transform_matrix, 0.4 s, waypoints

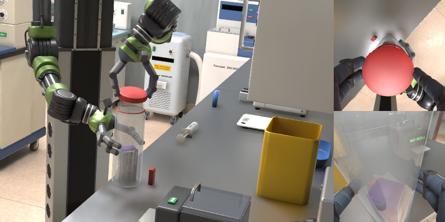R 634 -105 1017, 87 35 -35, 38 -93 0, 79, tips 0 -53 145, 12 42 146, -12 43 147. L 640 -100 1176, 2 -1 -100, -18 -98 0, 72, tips 0 44 145, 12 -45 147, -12 -46 146. Camera 2013 -704 1575, -85 44 -29, 44 89 8
right matrix: 0.323 0.376 0.868 0.634 0.134 -0.927 0.352 -0.105 0.937 0.002 -0.350 1.017; gripper: 0.079; thumb: 0.000 -0.053 0.145; index: 0.012 0.042 0.146; middle: -0.012 0.043 0.147
left matrix: 0.984 -0.175 0.015 0.640 -0.175 -0.984 -0.005 -0.100 0.016 0.003 -1.000 1.176; gripper: 0.072; thumb: 0.000 0.044 0.145; index: 0.012 -0.045 0.147; middle: -0.012 -0.046 0.146

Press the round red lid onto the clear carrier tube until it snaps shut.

right matrix: 0.322 0.376 0.869 0.634 0.135 -0.926 0.351 -0.105 0.937 0.004 -0.349 1.017; gripper: 0.064; thumb: 0.000 -0.041 0.146; index: 0.012 0.032 0.146; middle: -0.012 0.034 0.146
left matrix: 0.984 -0.175 0.015 0.640 -0.175 -0.985 -0.005 -0.099 0.016 0.002 -1.000 1.177; gripper: 0.057; thumb: 0.000 0.012 0.138; index: 0.012 -0.017 0.143; middle: -0.012 -0.019 0.143
